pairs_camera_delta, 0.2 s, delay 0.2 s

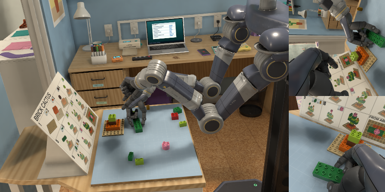R -33 124 1406, 15 99 -2, -98 14 -11, 20, tips 15 22 124, 15 70 125, 6 44 74, -10 40 66, -21 39 60. L -78 25 1227, -60 72 34, 3 45 -89, 36, tips 15 -11 124, 15 -82 126, 6 -43 74, -10 -40 66, -22 -39 60. Base. Camera 1606, -8 -89 -45

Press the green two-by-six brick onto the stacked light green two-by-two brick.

R: position x=+0 y=-1 z=+0 grip=-18 thumb thumb_x=+1 thumb_y=+8 thumb_z=-1 index index_x=+1 index_y=-8 index_z=-2 middle middle_x=+0 middle_y=+0 middle_z=-1 ring ring_x=+0 ring_y=+0 ring_z=-1 little little_x=+0 little_y=+0 little_z=-1 | L: grip=-1 thumb thumb_x=+0 thumb_y=+0 thumb_z=+0 index index_x=+0 index_y=+0 index_z=+0 middle middle_x=+1 middle_y=+0 middle_z=+0 ring ring_x=+0 ring_y=+0 ring_z=+0 little little_x=+0 little_y=+0 little_z=+0 | base forward=+0 left=+0 turn_left=+0.0
